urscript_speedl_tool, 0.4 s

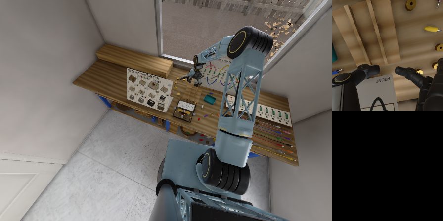R 267 843 788, -1 100 1, -78 -1 63, 36, tips 0 -31 158, 30 125 156, 0 28 160, -30 115 165. Base. Camera 1663, 0 87 49, 100 0 0

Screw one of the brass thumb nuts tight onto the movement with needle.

speedl(in_tool([-0.030, 0.090, 0.017, -0.01, -0.01, 0.07]), a=5)
rq_move(195)
set_thumb([0.000, 0.000, 0.000])
set_index([0.000, 0.000, 0.000])
set_middle([0.000, 0.000, 0.000])
set_ring([0.000, 0.003, -0.001])
set_base([0.000, 0.000, 0.000])
